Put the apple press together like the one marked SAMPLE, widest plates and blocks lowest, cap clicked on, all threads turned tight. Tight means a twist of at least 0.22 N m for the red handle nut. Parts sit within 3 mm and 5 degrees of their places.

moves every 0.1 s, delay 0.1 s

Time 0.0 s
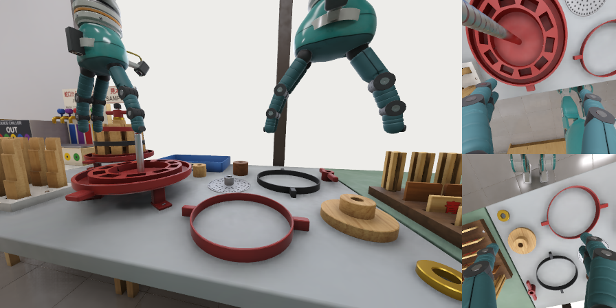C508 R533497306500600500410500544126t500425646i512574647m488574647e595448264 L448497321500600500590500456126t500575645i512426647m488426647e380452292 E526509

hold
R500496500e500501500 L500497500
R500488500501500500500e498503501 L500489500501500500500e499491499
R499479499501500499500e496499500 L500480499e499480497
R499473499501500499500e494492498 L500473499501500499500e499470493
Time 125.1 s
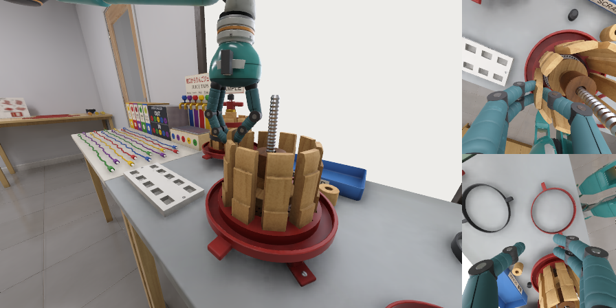C520 R564510273500600500412501452044t500469645i512530646m488530647e615453218 L502517325498600502593503463004t500510645i512489647m488488646e429458317 E527520

L500505500
L500505500t500471482m500525487
L500505500
L500505500
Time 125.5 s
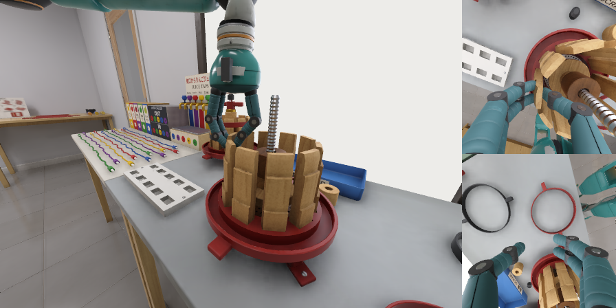C520 R564510273500600500412501452044t500469645i512530646m488530647e615453218 L502519325498600502593503463004t500510645i512489647m488488646e429459317 E527520

hold
hold
R500501502500501500500t500499500i500501500 L500501500t500472483i500526486m500524487
R501504510501505500500t500492500i500508500m500508500 Lt500486493i500513494m500512495
R501509520503510500500 Lt500501500i500500501m500500501
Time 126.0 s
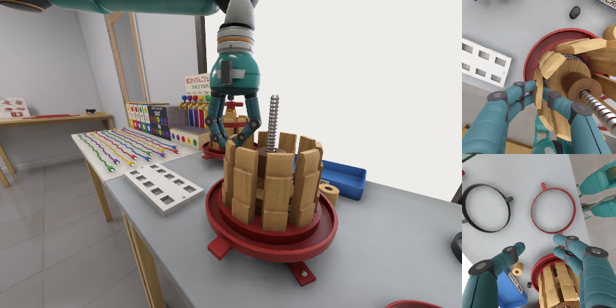C520 R564510274500600501412501453045t500468645i512531646m488531647e615454219 L502520325498600502593503463005t500510645i512489647m488488646e429460317 E527520

R501516533504516501500m500506500 Lt500501500i500498500m500498500
R502521544505521501500 Lt500502500i500497500m500497500
R503523550507523500500 Lt500503499i500497499m500496499
R502523552507525500500 Lt500505500i500495500m500495500
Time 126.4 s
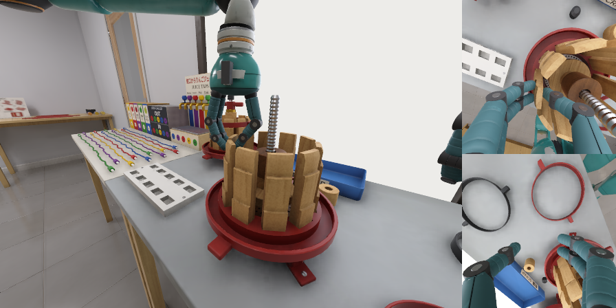C520 R565516287500600505404501474059t500462645i512538646m488537647e612458226 L502520325498600502593503463010t500513645i512486647m488486646e429460317 E527520

R501523552508527501500 Lm500497500
R500524552508527501500e479513527 Li500498500
R498524551508525500500
R495523551507523499500 Lt500501500
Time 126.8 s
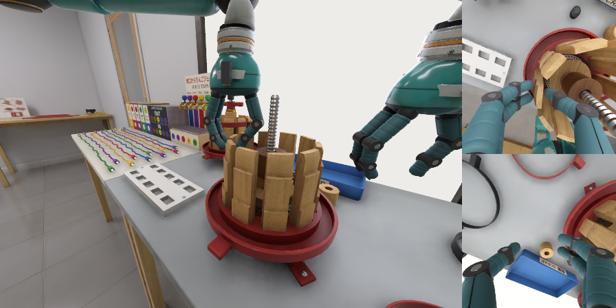C520 R565527310503599515401501513059t500461645i512538646m488538647e604464238 L502520325498600502593503463018t500517645i512482647m488482646e429460317 E527520

R490524549507523498500
R488524545506523497500 L500499500
R490522532504516498500 L500491500
R494518518503508499500 L499481501500499500500t500505500i500495499m500496500
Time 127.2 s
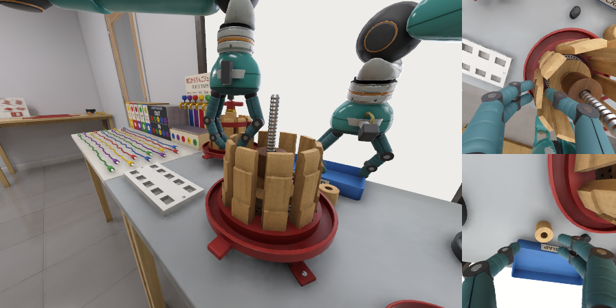C520 R561538332513597521413501548059t500461645i512538646m488538647e585473254 L502520325498600502593503463019t500518645i512483647m488482646e429459317 E527520

R499511507 L495473504500496500500t500513500i500487499m500487500
L488473510500492500500i500488500
L475481522500483500500
R499500500 L462491533499475499500
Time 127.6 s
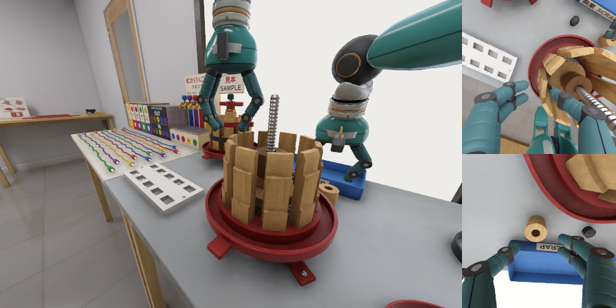C520 R561542336514596522415500552059t500461645i512538646m488538647e583475255 L498509328498600503596502472041t500530645i512472646m488472646e424454315 E527520

L456496538499471499500
L455496539500470499500i500499500e473495491
L457496538500471499500
L461497535500473499500
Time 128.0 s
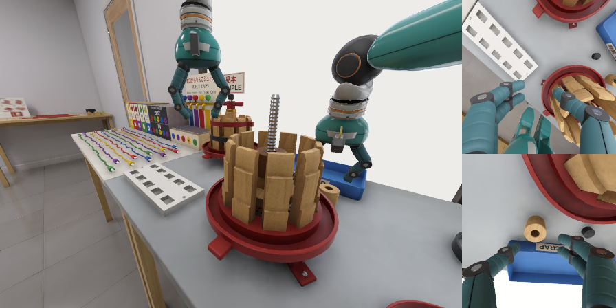C520 R561542335514596522415500552059t500461645i512538646m488538647e583475255 L479506345499600501599501516044t500531645i512470647m488469646e412453311 E527520

L471504525500480500500
L482510515500489500500
L493508507
L498502502501499501500
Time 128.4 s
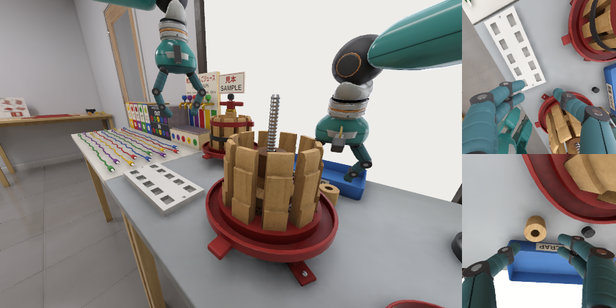C520 R561542335514596522415500552059t500461645i512538646m488538647e583475255 L469508354500600500592500539044t500531645i512470647m488469646e408454310 E527520

hold
L501500500500500500500
hold
hold
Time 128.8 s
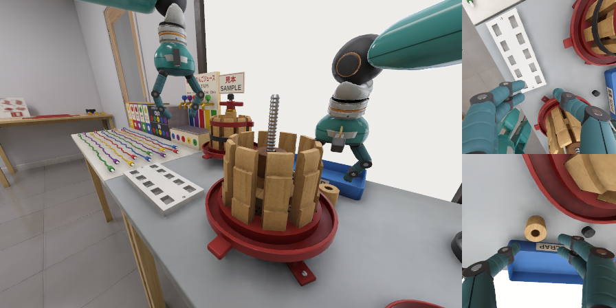C520 R561542335514596523415500552059t500461645i512538646m488538647e583475255 L468509355500600500592500540044t500531645i512470647m488469646e408454310 E527520

hold
R503507498
R506515497500500501500
R505521497
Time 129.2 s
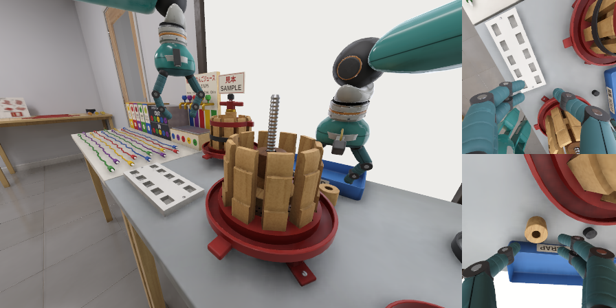C520 R561544335514596522415500552059t500461645i512538646m488538647e583475255 L468509355500600500592500540044t500531645i512470647m488469646e408454310 E527520

R503523499t500504500i500496500m500496500
R501521500t500512500i500488500m500488500e496508501
R500517500t500512500m500488500e496506501
R500508500t500511500i500489500m500489500
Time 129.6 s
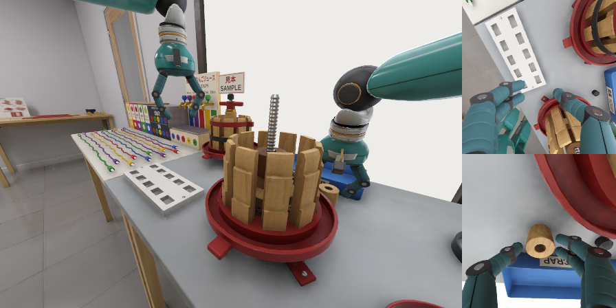C520 R563554335513597523415500552042t500470645i512529646m488529647e583481254 L468509355500600500592500540044t500531645i512470647m488469646e408454310 E527520

R500504499t500508498i500494499m500494498
Rt500519493i500486496m500485495
Rt500530486i500477492m500476491
Rt500531486i500476492m500475491
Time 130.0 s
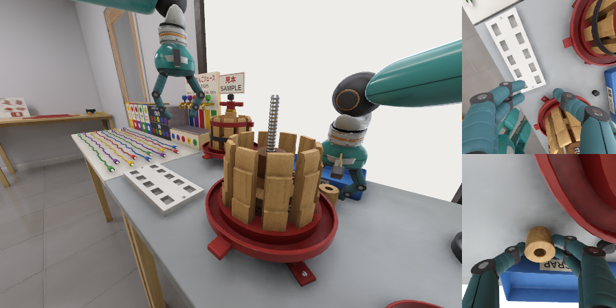C520 R562555334513597522415500552037t500473645i512527646m488527646e583481254 L468509355500600500592500540044t500531645i512470647m488469646e408454310 E527520

Rt500532486i500474491m500473491
Rm500473490
hold
R500498501
R500490500
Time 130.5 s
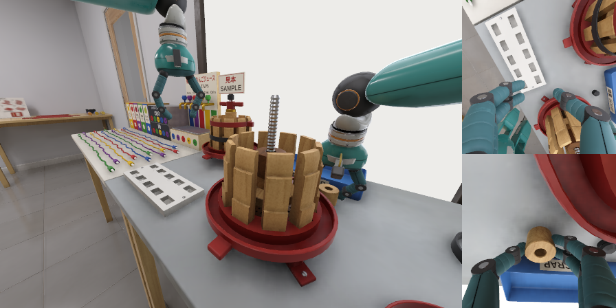C520 R563555334513597522415500552035t500474644i512527646m488527646e583481254 L468509355500600500592500540044t500531645i512470647m488469646e408454310 E527520

R500479500
R500467500500497500500
R500459500500491500500
R501450500500482500500
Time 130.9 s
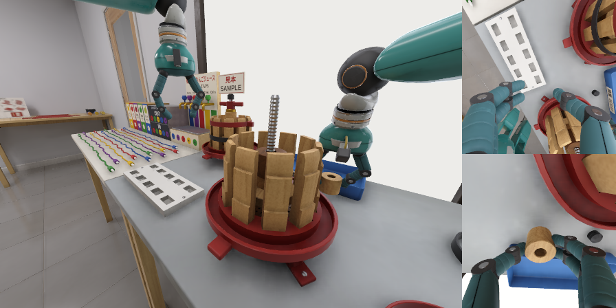C520 R562544334512597523413500549035t500474644i512527646m488527646e585477254 L468509355500600500592500540044t500531645i512470647m488469646e408454310 E527520

R501444500499475500500
R501441500500471500500e510469493
R500441500500470500500
R500441500500470500500
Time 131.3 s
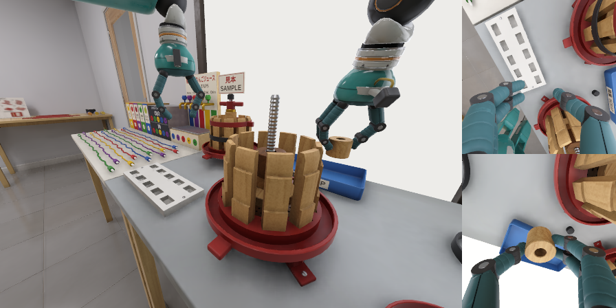C520 R563516334502596526400500507035t500474644i512527646m488527646e590462250 L468509355500600500592500540044t500531645i512470647m488469646e408454310 E527520

R498441499500470500500
R490443496500467500500
R481448493500463500500
R467460488500462500500e488482503
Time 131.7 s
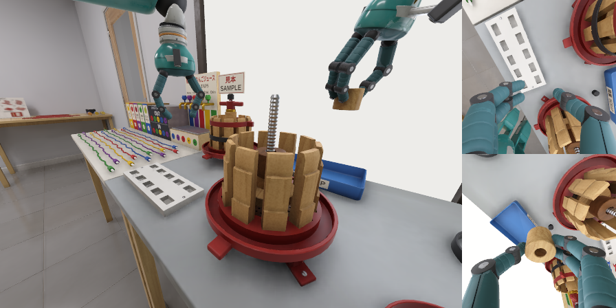C520 R558492332489596524409500458035t500474644i512527646m488527646e588452249 L468509355500600500592500540044t500531645i512470647m488469646e408454310 E527520

R455473483500462500500e487486504
R448486481500465499500e487494506
R447495480500469500500e487499508
R447500480499471500500
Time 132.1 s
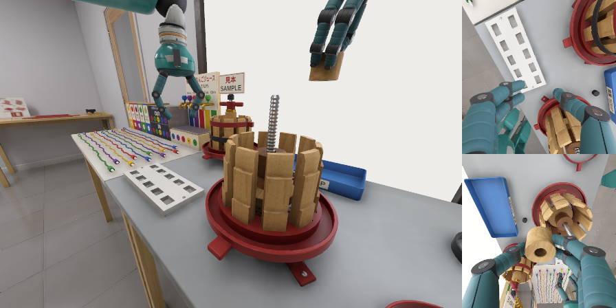C520 R536484324479597515443500418035t500474644i512527646m488527646e583449252 L468509355500600500592500540044t500531645i512470647m488469646e409455311 E527520

R451501481500473500500
R463506486500480500500
R478510492500488501500
R490507496
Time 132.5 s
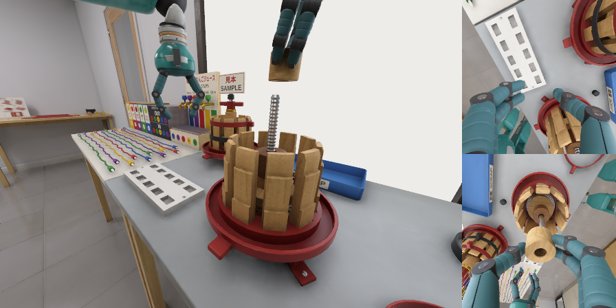C520 R521486318476597508469501405035t500474644i512527646m488527646e578450255 L468509355500600500592500540044t500531645i512470647m488469646e409454310 E527520

R498503499
R500500500500500500500
hold
hold
hold
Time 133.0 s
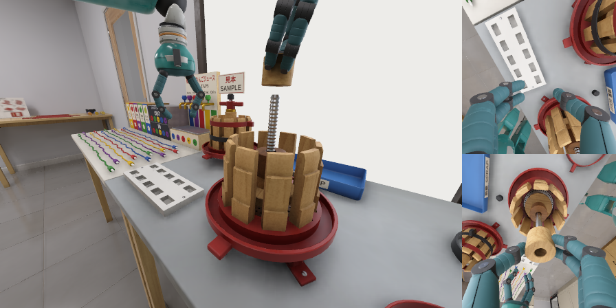C520 R519487317475596508472500404035t500474644i512527646m488527646e577452255 L468509355500600500592500540044t500531645i512470647m488469646e408454310 E527520

hold
R501504501498500498500
R500508501497500497500
R499511501498500498500
R500513500
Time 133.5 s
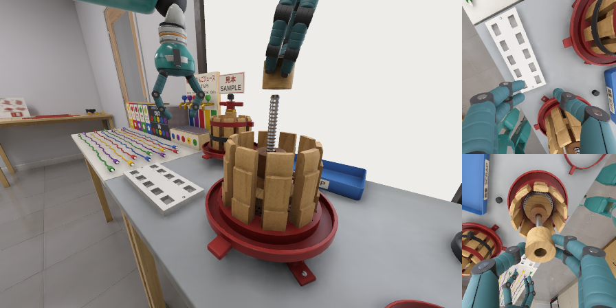C520 R519489318477597505472498404035t500474644i512527646m488527646e575452256 L468509355500600500592500540044t500531645i512470647m488469646e408454310 E527520

R501519500
R501525500e506511500
R500534500e506515500
R500538500
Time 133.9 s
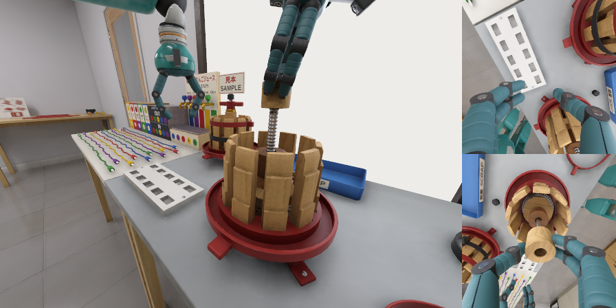C520 R519499318478597505472498404035t500474644i512527646m488527646e577458257 L468509355500600500592500540044t500531645i512470647m488469646e408454310 E527520

R500534499i500473490
R500527499
R500517500
R500510500
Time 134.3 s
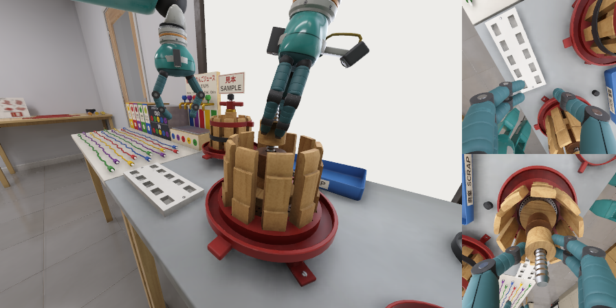C520 R519513318478597505472498404035t500474644i512527646m488527646e579465257 L468509355500600500592500540044t500531645i512470647m488469646e408454310 E527520

R500505500
hold
hold
hold
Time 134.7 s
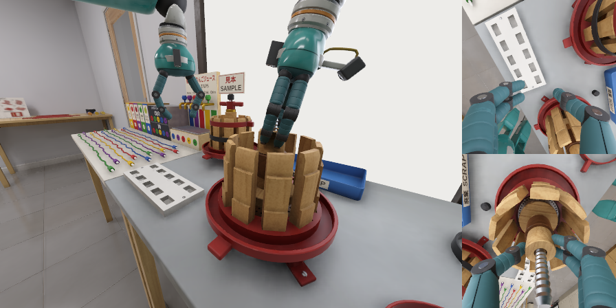C520 R519514318478597505472498404035t500474644i512527646m488527646e579466257 L468509355500600500592500540044t500531645i512470647m488469646e408454310 E527520

Rt500517495i500486496m500486496
Rt500501500i500499500m500499500
Rt500499500i500501500m500501500
Rt500498500i500502500m500503500
Rt500497500i500503500m500503500
Rt500494500i500506500m500506500
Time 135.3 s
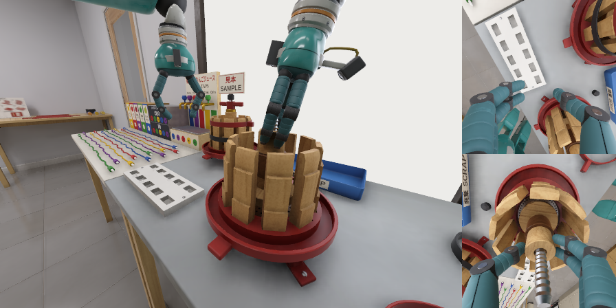C520 R519514318478597505472498404040t500471645i512529646m488529647e579466257 L468509355500600500592500540044t500531645i512470647m488469646e408454310 E527520

Rt500493500i500506500
Rt500495500i500504500
hold
hold
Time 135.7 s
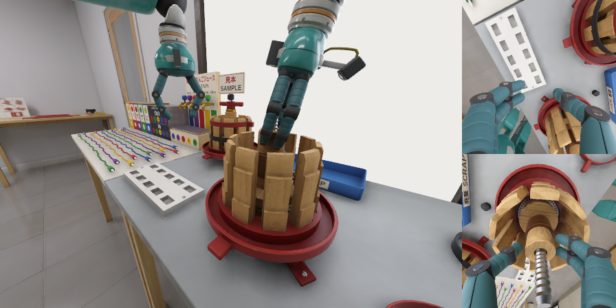C520 R519514318478597505472498404053t500465645i512535646m488534647e579465257 L468509355500600500592500540044t500531645i512470647m488469646e408454310 E527520

R501496500
R504487499
R510479497
R518474494
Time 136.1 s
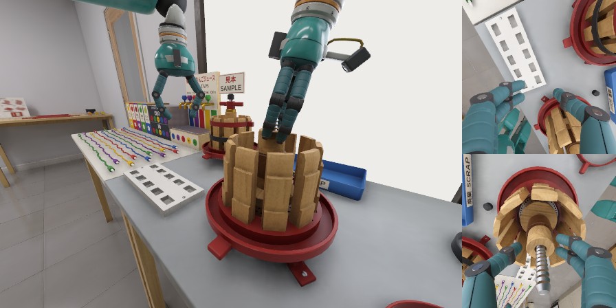C520 R521509317478597505472498404053t500464645i512535646m488535647e580463256 L468509355500600500592500540044t500531645i512470647m488469646e408454310 E527520

R522472490499503499500t500508500i500492500m500492500e516482490
R521471486498509499500t500511500i500488500m500488500e518480487
R515474482497520497500t500511500i500488500m500489500
R507477479495534495500t500508499i500494499m500494499
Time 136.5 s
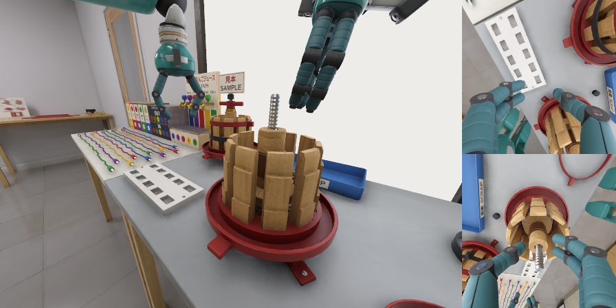C520 R530497311481598506457497410034t500474645i512525646m488525647e587455251 L468508355500600500592500540044t500531645i512470647m488469646e408454310 E527520

R501481477493543494500t500502500i500498500m500497500
R499483475493547494500t500507499i500494499m500494499e499474492
R498484475493546494500t500516494i500487496m500486496e497473493
R497484476493544495500t500502500i500498500m500498500e494476495
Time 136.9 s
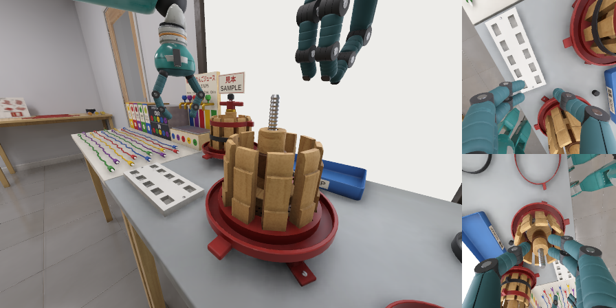C520 R530490302492599506414496449023t500480644i512520646m488520646e588447248 L468509355500600500592500540044t500531645i512470647m488469646e408455310 E527520

R498488480494538495500t500494502i500504501m500504501e494482497
R498489486496528496500e494485497
R499495491497517498500i500504501
hold
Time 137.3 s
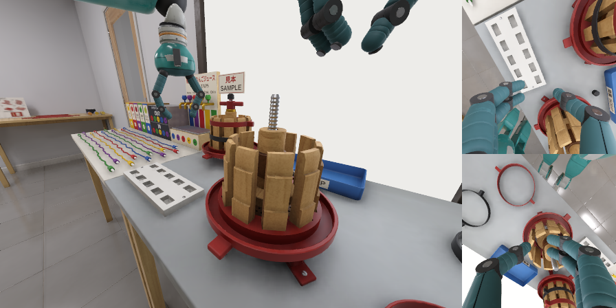C520 R529485294500600500400500498026t500478645i512521646m488521646e586438246 L468509355500600500592500540044t500531645i512470647m488469646e408454310 E527520

hold
L500500500
hold
B501499496
B504495485
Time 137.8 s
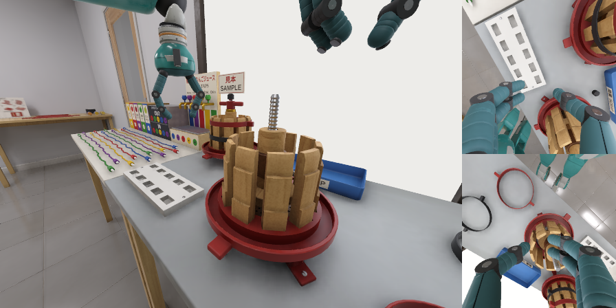C520 R530485294500600500400500499027t500477645i512522646m488521646e586438246 L468509355500600500592500540044t500531645i512470647m488469646e408454310 E527520

B506492476
B506492478
B503496489
B501499497
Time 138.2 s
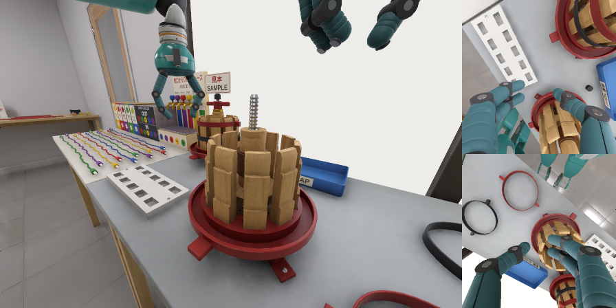C520 R530485294500600500400500499027t500477645i512522646m488521646e585438245 L468509355500600500592500540044t500531645i512470647m488469646e408454310 E527520

B500500499
B501499497
B501498495
B502498493
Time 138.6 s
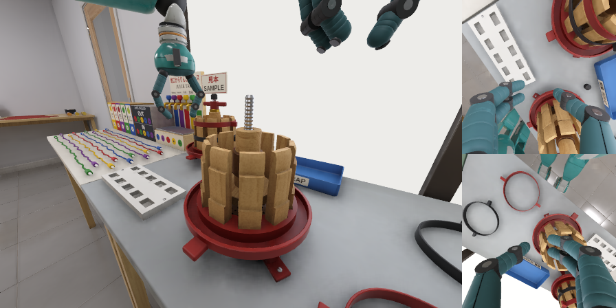C520 R529485294500600500400500499027t500477645i512522646m488521646e586438246 L468509355500600500592500540044t500531645i512470647m488469646e409454310 E527520

B503497491
B503497490
B503496489
B503496488
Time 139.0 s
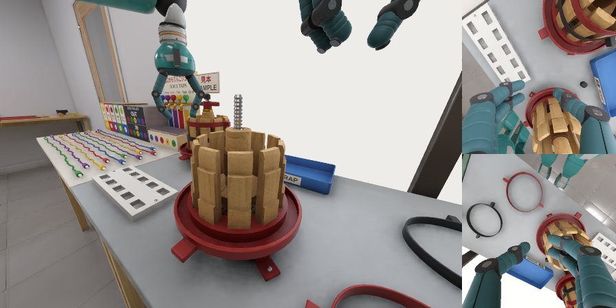C520 R530485294500600500400500499027t500477645i512522646m488521646e586438245 L468509355500600500592500540044t500531645i512470647m488469646e409454311 E527520

B503496487
B504495486
B504495485
B504495484
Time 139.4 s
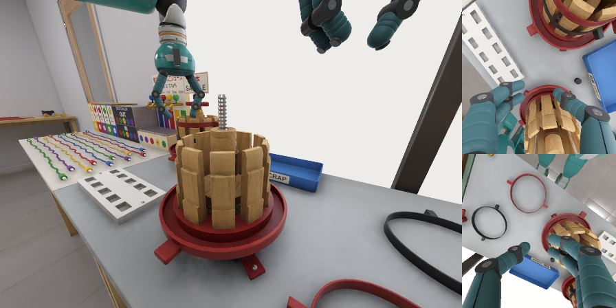C520 R530485294500600500400500499027t500477645i512522646m488521646e586438246 L468509355500600500592500540044t500531645i512470647m488469646e409454310 E527520

B504494484
B505494483
B505494483
B504494483
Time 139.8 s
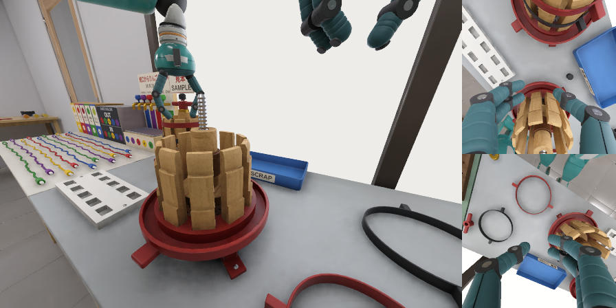C520 R530485294500600500400500499027t500477645i512522646m488521646e587438245 L468509355500600500592500540044t500531645i512470647m488469646e409454311 E527520

B504494483
B505495482
B505495482
B504494483
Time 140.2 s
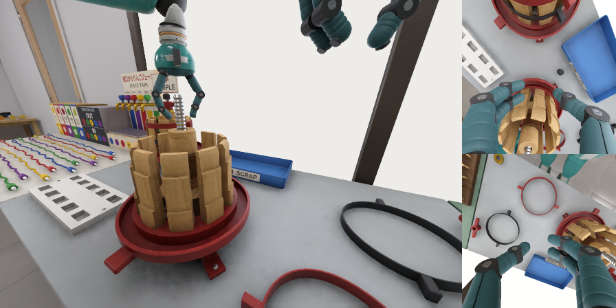C520 R530485294500600500400500499027t500477645i512522646m488521646e586438246 L468508355500600500592500540044t500531645i512470647m488469646e408454311 E527520

B504494484
B504495484
B504495485
B504495486
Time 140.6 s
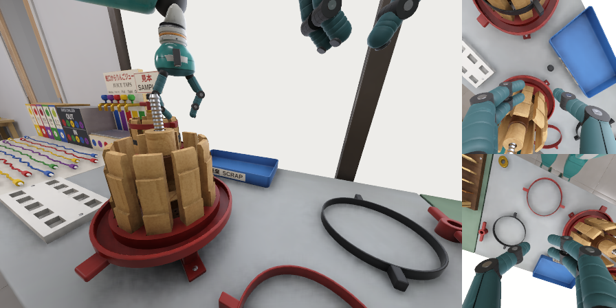C520 R530485294500600500400500499027t500477645i512522646m488521646e586438246 L468508355500600500592500540044t500531645i512470647m488469646e408454311 E527520

B504495486
B504496487
B503496489
B502497490
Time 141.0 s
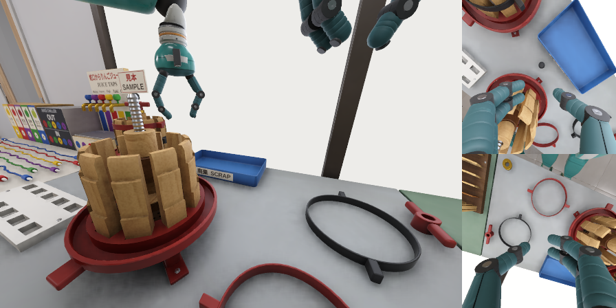C520 R530485294500600500400500499027t500477645i512522646m488521646e586438245 L468509355500600500592500540044t500531645i512470647m488469646e409454311 E527520

B502497491
B502497492
B502498494
B502499496
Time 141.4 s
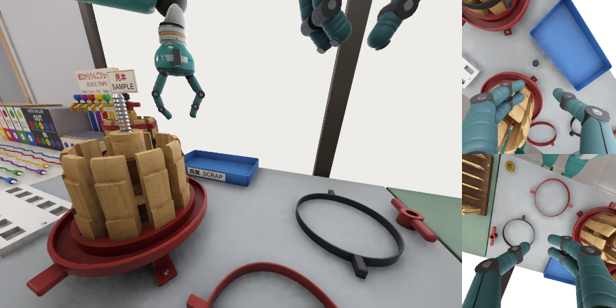C520 R530485294500600500400500499027t500477645i512522646m488521646e586438245 L468509355500600500592500540044t500531645i512470647m488469646e409454311 E527520

B501499497
hold
hold
hold
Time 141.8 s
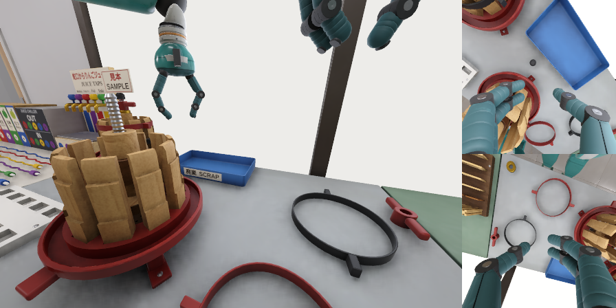C520 R530485294500600500400500499027t500477645i512522646m488521646e586438246 L468509355500600500592500540044t500531645i512470647m488469646e408454310 E527520

hold
hold
hold
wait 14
E508500
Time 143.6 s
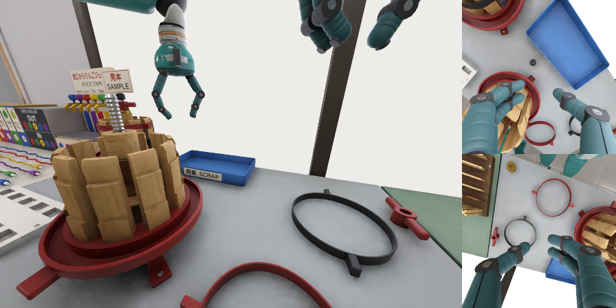C520 R530485294500600500400500499027t500477645i512522646m488521646e586438246 L468509355500600500592500540044t500531645i512470647m488469646e408454310 E527520

E526500
E543500
E545500
hold
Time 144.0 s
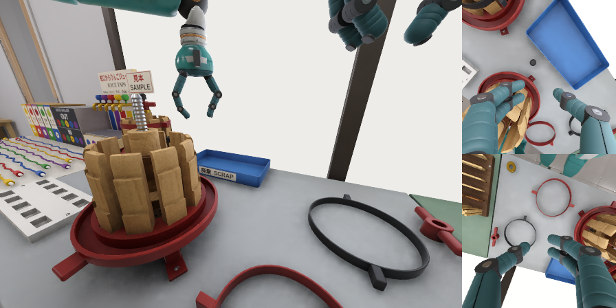C520 R538485289500600500401500513027t500477645i512522646m488521646e588438234 L486509358500600500596500527044t500531645i512470647m488469646e421454322 E535520

hold
hold
hold
hold
hold
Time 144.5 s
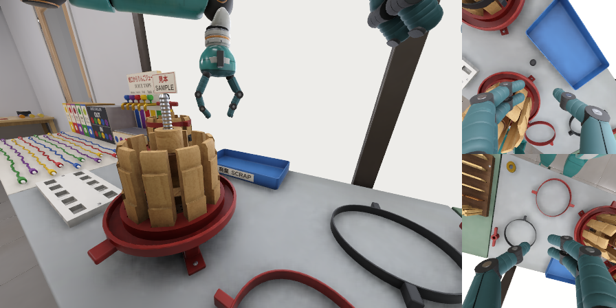C520 R542485287500600500402500518027t500477645i512522646m488521646e588438229 L493509359500600500598500522044t500531645i512470647m488469646e426454326 E538520

hold
B500500497
B500501485
B500502467
B499503451
B499504443
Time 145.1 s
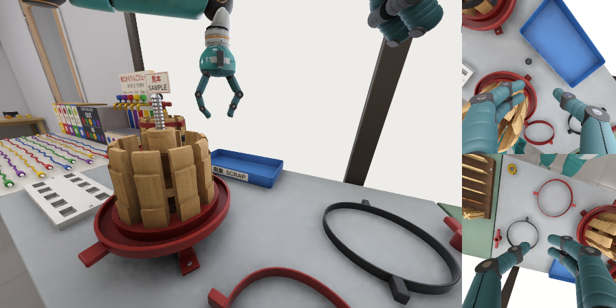C520 R542485287500600500402500518027t500477645i512522646m488521646e588438229 L493509359500600500598500522045t500531645i512470647m488469646e426454326 E538520

B499504442
B499503449
B500502462
B500501481
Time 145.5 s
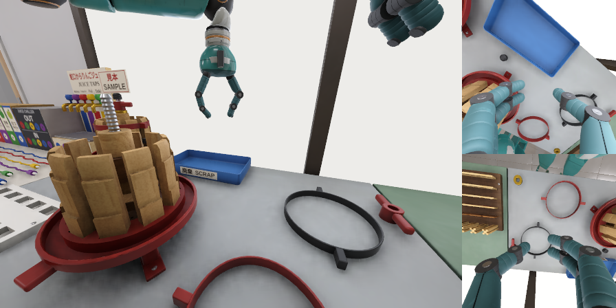C520 R542485287500600500402500518027t500477645i512522646m488521646e588438228 L493509359500600500598500522045t500531645i512470647m488469646e427454327 E538520

hold
hold
hold
hold
